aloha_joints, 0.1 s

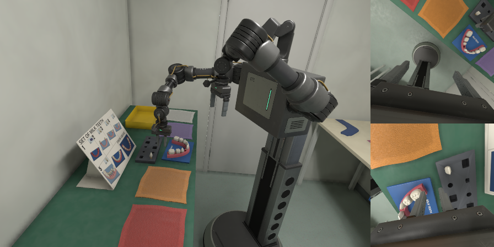R joints 85 36 -111 91 -66 -4 83, 526 -293 906, -1 0 -100, 89 -46 -1, 31. L joints 125 -6 -88 118 -71 29 -140, 313 -47 1212, 0 0 -100, 0 -100 0, 110. Torso joints 841. Base. Camera 804 818 1588, -32 -85 -43, -94 33 6
[2.177, -0.113, -1.528, 2.054, -1.235, 0.510, -2.444, 1.00, 1.488, 0.620, -1.943, 1.591, -1.155, -0.070, 1.449, 0.29, 0.841, 0.000, 0.000, 0.000]

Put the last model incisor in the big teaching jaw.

[2.178, -0.113, -1.527, 2.053, -1.235, 0.511, -2.444, 1.00, 1.480, 0.552, -1.952, 1.429, -1.134, -0.024, 1.325, 0.31, 0.841, 0.000, 0.000, 0.000]
